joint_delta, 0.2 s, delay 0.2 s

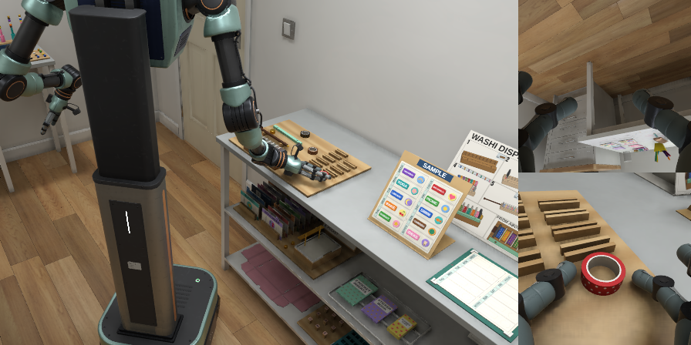R joints -22 17 65 -69 -60 -151, 228 -588 33, 22 -91 -34, -93 -30 22, 69, tips 0 -34 146, 12 71 147, -12 33 147. L joints -30 31 109 0 -97 26, 207 477 106, -23 49 -84, -95 -28 9, 68, tips 0 34 145, 12 -71 147, -12 -32 147. Torso joints 905. Base. Camera -1207 -550 943, 83 11 -55, 16 -99 4

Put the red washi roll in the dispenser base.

R504499493497502504497t500504500m500496501 L500500500500500500501m500500500 B500500500
